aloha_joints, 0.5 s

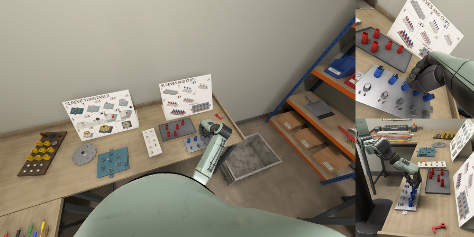R joints 49 13 95 28 -78 -43, 524 -340 84, 6 0 -100, 100 -7 6, 5, tips 20 46 149, 31 71 151, 8 69 151, -13 50 75. Torso joints 761. Base. Head -17 52. Camera 102 -22 884, 59 -18 -79, -29 -96 0
[0.853, 0.227, 1.651, 0.489, -1.359, -0.755, 0.04, 0.020, 0.046, 0.149, 0.031, 0.071, 0.151, 0.008, 0.069, 0.151, -0.013, 0.050, 0.075, 0.761, 0.000, 0.000, 0.000, -0.298, 0.908]

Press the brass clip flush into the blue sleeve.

[0.860, 0.212, 1.641, 0.546, -1.288, -0.787, 0.05, 0.020, 0.046, 0.149, 0.031, 0.073, 0.151, 0.008, 0.070, 0.151, -0.013, 0.050, 0.074, 0.761, 0.000, 0.000, 0.000, -0.298, 0.908]
